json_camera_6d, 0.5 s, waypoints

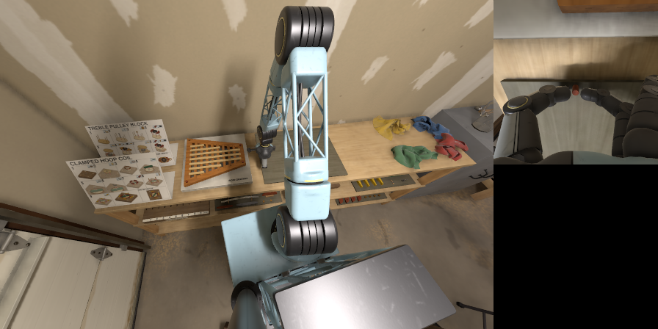R 102 -18 1080, 0 55 84, -7 -84 55, 16, tips 0 -21 158, 30 122 160, 0 18 160, -30 124 157. Base. Head -16 57. Camera 930, 0 -54 -84
{"arm": {"position": [0.102, -0.018, 1.080], "rotation": [-0.997, 0.060, -0.040, -0.072, -0.835, 0.545], "gripper": 0.016, "thumb": [0.000, -0.021, 0.158], "index": [0.030, 0.122, 0.160], "middle": [0.000, 0.018, 0.160], "ring": [-0.030, 0.124, 0.157]}, "base": [0.000, 0.000, 0.000], "head": [-0.278, 1.001]}

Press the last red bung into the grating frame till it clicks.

{"arm": {"position": [0.102, -0.018, 1.080], "rotation": [-0.997, 0.059, -0.039, -0.071, -0.836, 0.544], "gripper": 0.003, "thumb": [0.000, -0.014, 0.158], "index": [0.030, 0.126, 0.156], "middle": [0.000, 0.011, 0.160], "ring": [-0.030, 0.124, 0.157]}, "base": [0.000, 0.000, 0.000], "head": [-0.278, 1.001]}
